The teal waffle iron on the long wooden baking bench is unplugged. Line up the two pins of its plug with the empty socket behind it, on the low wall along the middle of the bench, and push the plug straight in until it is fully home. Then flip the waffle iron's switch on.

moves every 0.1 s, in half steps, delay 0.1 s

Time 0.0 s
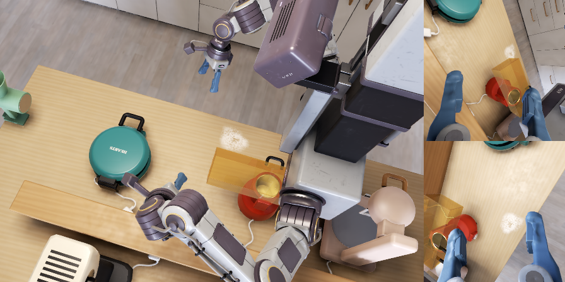C566 R511739402478591466461524589072e577688447 L487716313506581559578460548072e534687256

hold
B500499502
B500497508
B500494516
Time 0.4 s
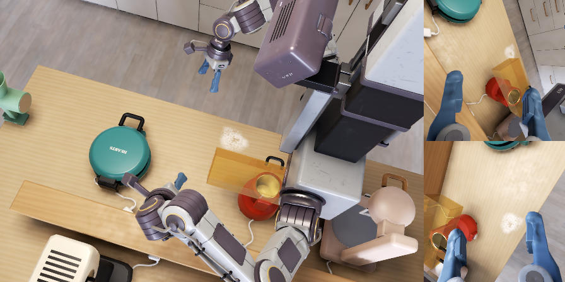C566 R511739402478591466461524589072e576688447 L487716313506581559578460548072e535687256

B501490525
B501487533
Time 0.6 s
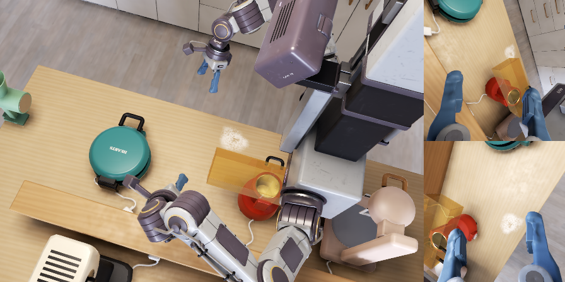C566 R510739401479591465459524588072e574688448 L488716312504581559577460550072e538687256

B502484541
B502481549
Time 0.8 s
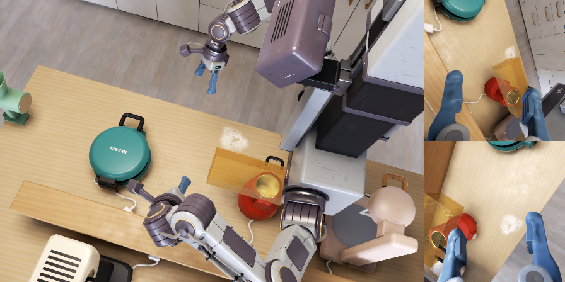C566 R508739400481591464454524586072e568688450 L491716309501581559574460554072e544687256

B502478556
B502476562
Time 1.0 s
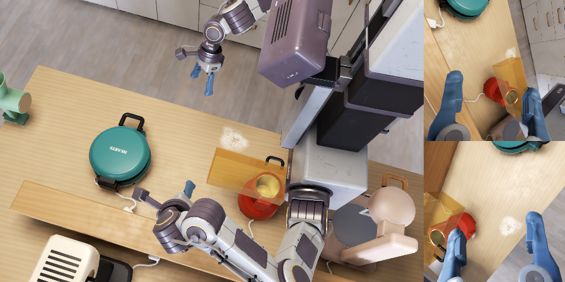C566 R505739398483591463448524582072e561688452 L494716306497581559570460559072e552687257

B503474567
B504472573
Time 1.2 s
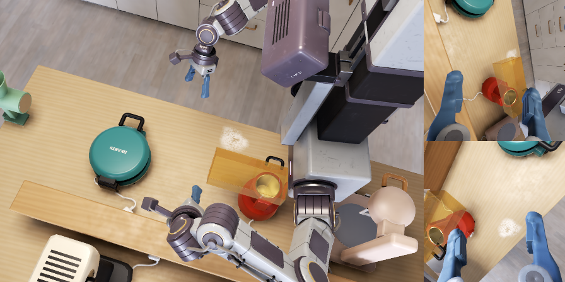C566 R501739395487591462441524577072e552688454 L499716302491581559564460565072e561687259

B504470578
B504469581
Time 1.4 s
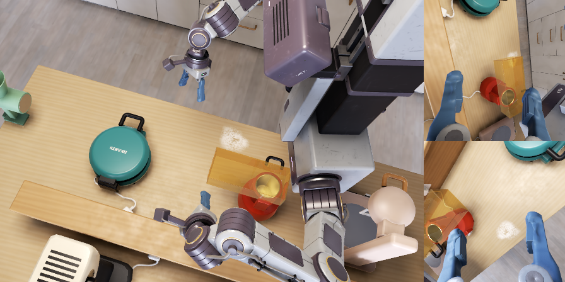C566 R497739391491591461433524570072e541688455 L505716298485581557557460572072e572687262

B504468584
B504467586
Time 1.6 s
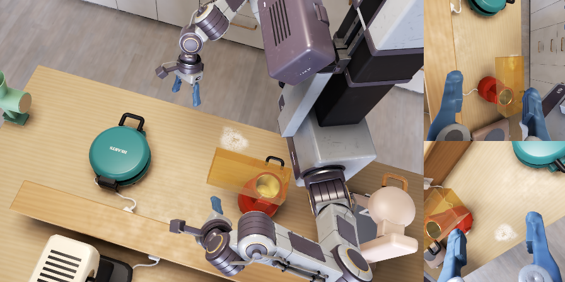C566 R494739386496591460425524562072e530688455 L512716295479581555548460578072e583687266

B504466588
B504465588
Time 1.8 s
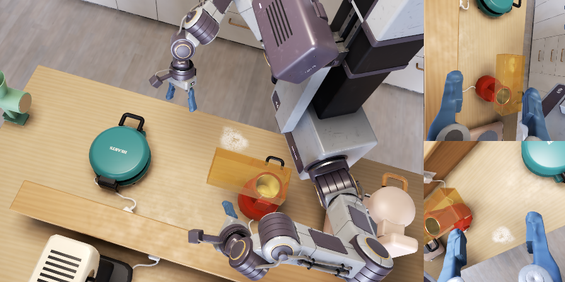C566 R491739380501591460418524552072e517688453 L520716292472581552538460583072e594687273

B505466588
B505466587
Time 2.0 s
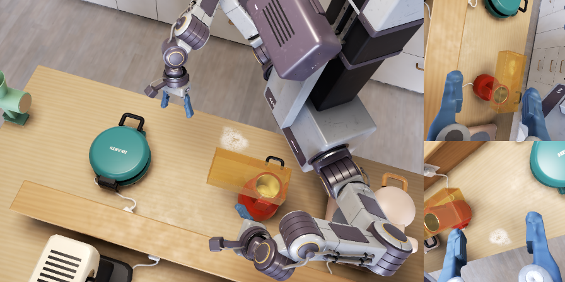C566 R488739374506591460412524541072e506688450 L529716291466581548527460587072e604687281

B505467585
B504468582
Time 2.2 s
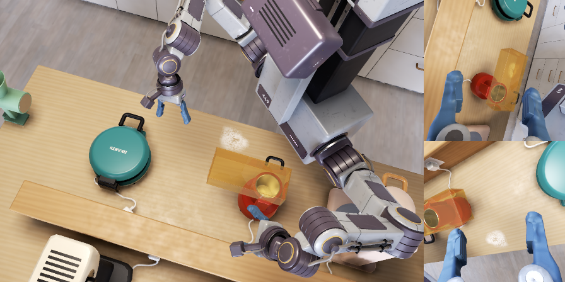C566 R487739367511591461408524530072e494688445 L537716290460581543516460590072e613687290

B504470578
B503472574
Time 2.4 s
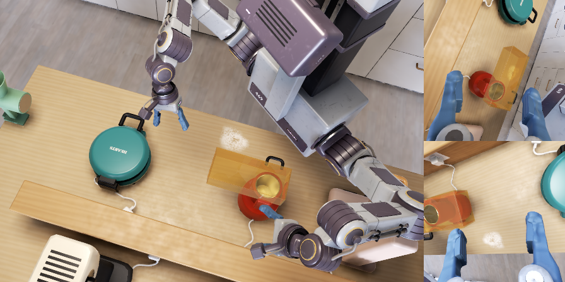C566 R486739362515591463405524519072e485688439 L545716291455581539506460591072e620687299

B503474569
B503476564
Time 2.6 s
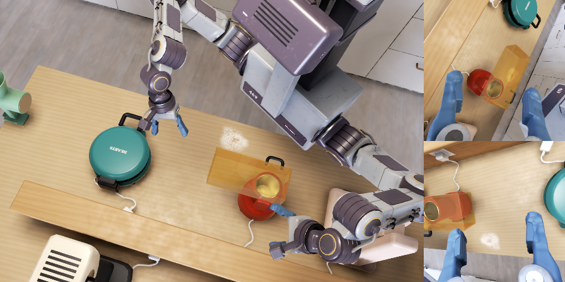C566 R486739356519591464403524509072e477688434 L552716292451581534496460591072e626687307

B502478557
B502480550
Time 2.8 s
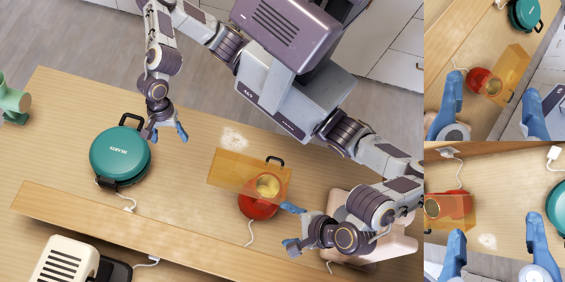C566 R486739351522591466403524500072e470688428 L558716293448581529488460591072e630687315

B501483543
B501486535
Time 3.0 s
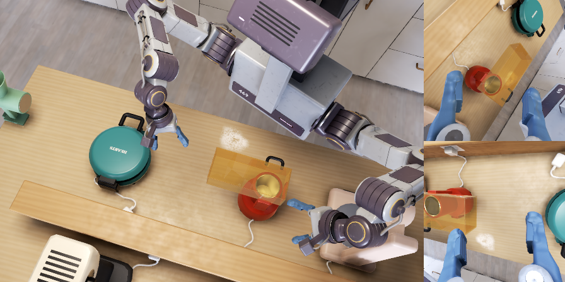C566 R487739348524591468403524494072e466688424 L562716295447581525482460590072e632687321

B501490527
B501493518
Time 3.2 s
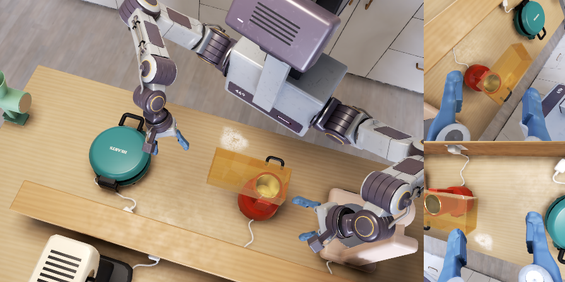C566 R487739346526591469403524489072e463688421 L565716296445581523477460589072e634687325

B500496510
hold
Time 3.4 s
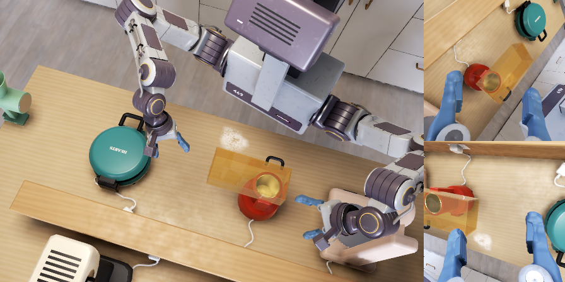C566 R487739344527591469404524487072e462688419 L566716296445581522475460588072e634687326

hold
hold
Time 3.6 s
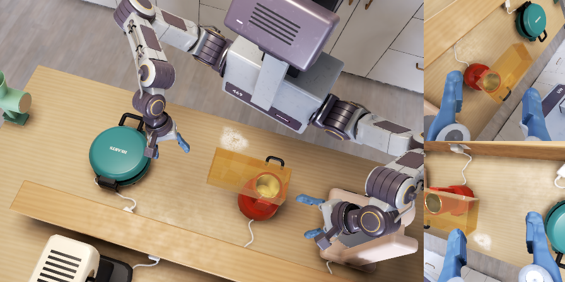C566 R487739344527591469404524487072e462688420 L567716297445581521475460588072e634687327

hold
hold
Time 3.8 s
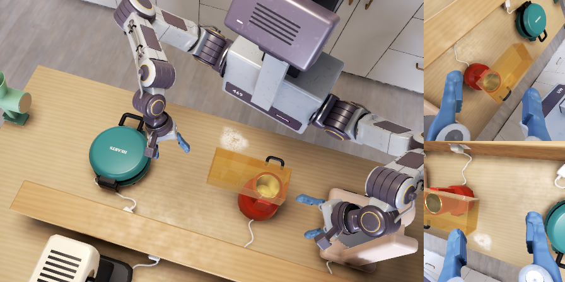C566 R487739344527591469404524487072e462688420 L567716297445581522475460588072e634687327

R494512501500504502500
R484528499499508506500
R468560501499518512500
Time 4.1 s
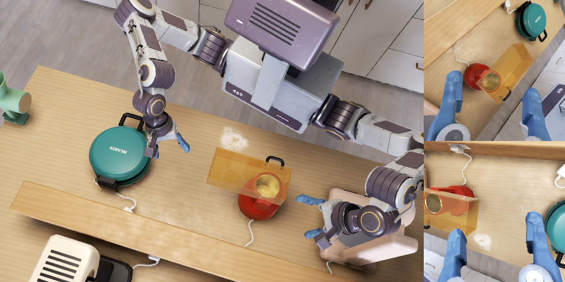C566 R487739344526592469404523488072e462688420 L567716297445581522475460588072e634687327

R452592500497528516500
R436622498496538522500
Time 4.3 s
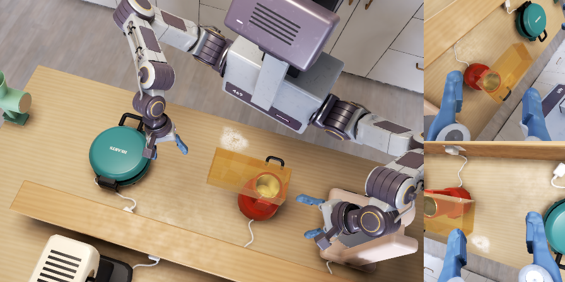C566 R484744344521592468402520492072e460690420 L567716297445581522475460588072e634687327

R427642495492546525500
R421652489490550527500
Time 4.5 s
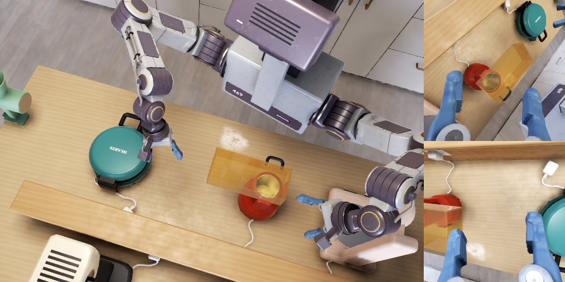C566 R479754344512593465401514502072e458694418 L567716297445581522475460588072e634687327

R420658485488552527500
R422658479486554525500
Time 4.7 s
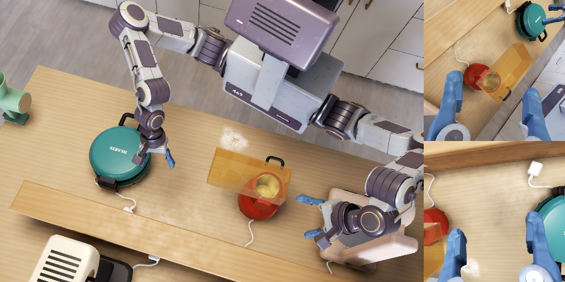C566 R473767343501592462402507516072e456698415 L567716297445581521475460588072e634687327

R425658473484554524500
R428658464480554522500
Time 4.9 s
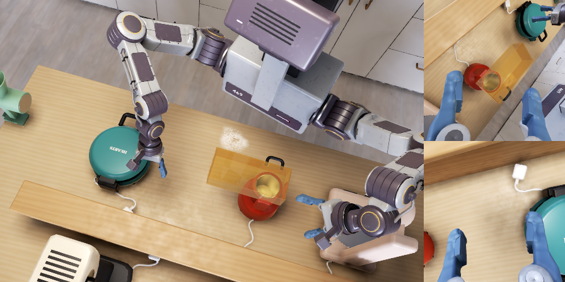C566 R466780341489591460405501530072e455703409 L567716297445581521475460588072e634687327

R432654456480552518500
R439644451479548514500
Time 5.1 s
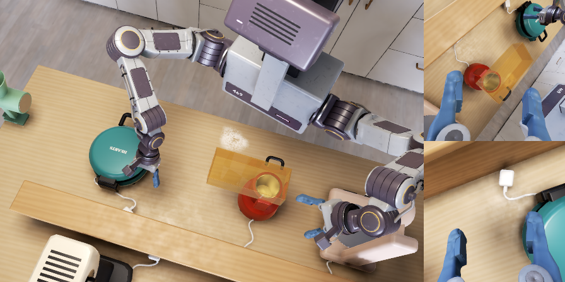C566 R461792338477588458410498544072e455710402 L567716297445581521475460588072e634687327

R449626452481542510500
R464596461485532507500
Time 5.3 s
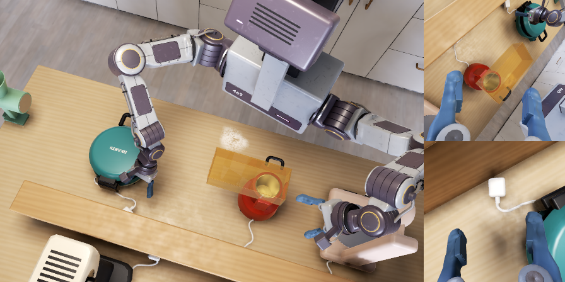C566 R456804334469585457417498556072e456719396 L567716297445581521475460588072e634687327

R477566470488522503500
R486536481492512503500
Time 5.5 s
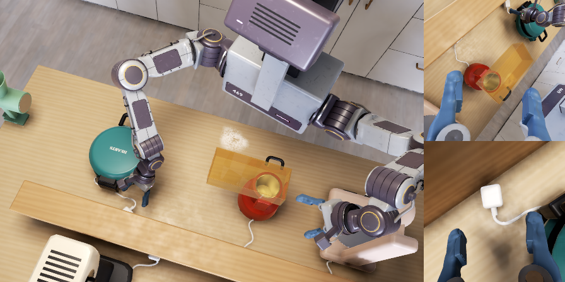C566 R453812331463582457422499563072e458724392 L567716297445581521475460588072e634687327

hold
hold
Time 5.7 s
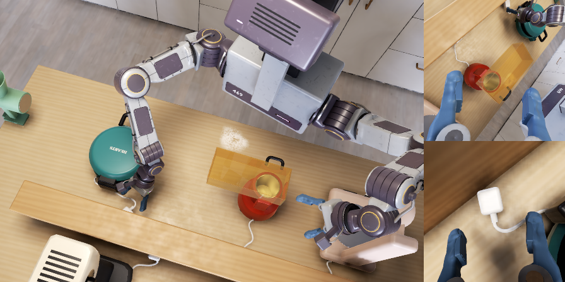C566 R452815329462581456425500566072e458726391 L567716297445581521475460588072e634687327

hold
hold
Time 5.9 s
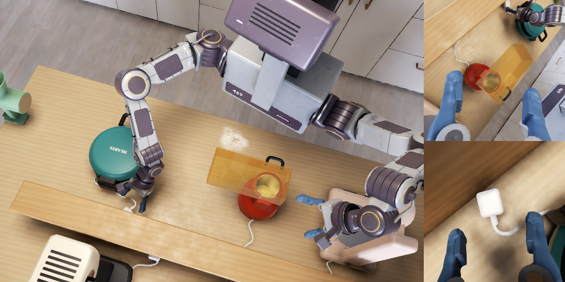C566 R452815329461581456425500566072e458726391 L567716297445581521475460588072e634687327

R500504498
R497506494500500498477
R491514489
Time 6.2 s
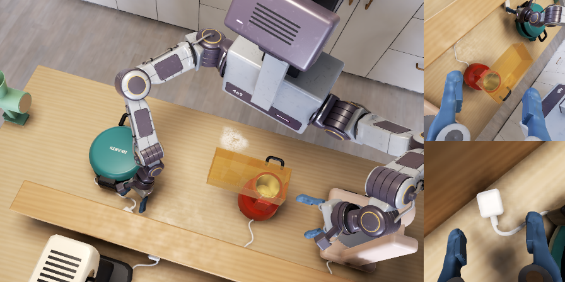C566 R451815329461581456425500566072e458726390 L567716297445581522475460588072e634687327

R486520483502500498500
R482528478
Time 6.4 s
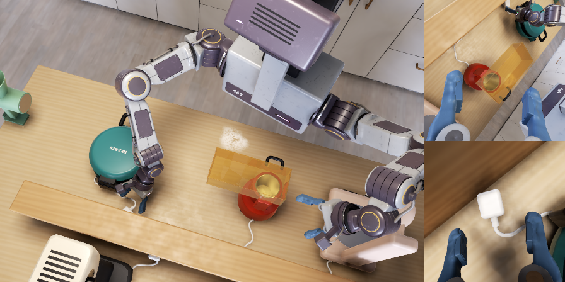C566 R451816328462581456425500566065e459728390 L567716297445581522475460588072e634687327

R481530474504500498500
R480532476
